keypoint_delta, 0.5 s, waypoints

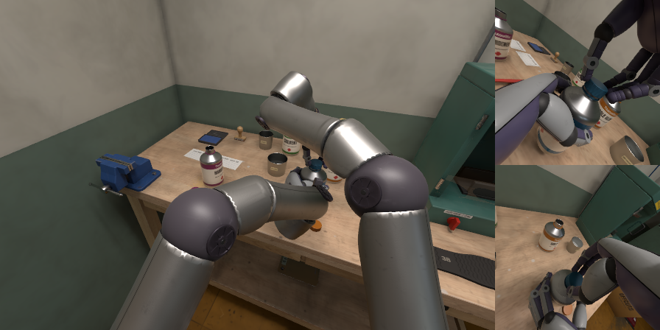R 209 378 547, -1 100 0, 97 1 25, 30, tips 16 27 137, 24 72 138, 6 74 137, -13 68 134. L 221 461 550, 79 35 50, 54 0 -84, 69, tips 17 -10 136, 27 -96 138, 6 -96 138, -16 -98 134. Camera 580, 0 59 81, 100 0 0

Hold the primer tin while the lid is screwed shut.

R499501501516500509489499487t503519496i499489497m500493497r500500500 L500499499492500513507499489t503465494i499518499m500513498r500506500
